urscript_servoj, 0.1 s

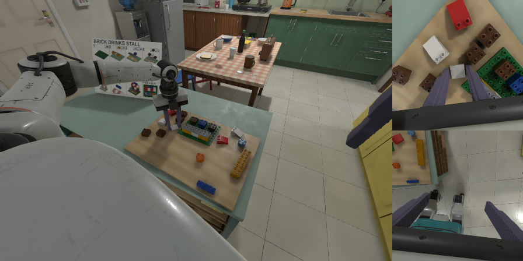R joints 138 25 -99 96 -46 97 -110, 363 -84 370, 0 0 -100, 0 -100 0, 128. L joints 80 72 -93 89 -93 79 -99, 448 466 25, 0 0 -100, 90 -43 -1, 38. Torso joints 371. Base. Head 41 45. Camera 131 53 512, 53 46 -71, 66 -75 0
servoj([2.4006, 0.4438, -1.7361, 1.6749, -0.8100, 1.7014, -1.9230]) # right
rq_move(0) # right
servoj([1.4050, 1.2602, -1.6154, 1.5451, -1.6198, 1.3721, -1.7245]) # left
rq_move(180) # left
set_torso([0.371])
set_base([0.000, 0.000, 0.0000])
set_head([0.7198, 0.7922])

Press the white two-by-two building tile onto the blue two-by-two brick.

servoj([1.3987, 1.2596, -1.6166, 1.5445, -1.6222, 1.3627, -1.7247]) # left
set_base([0.000, 0.000, 0.0001])
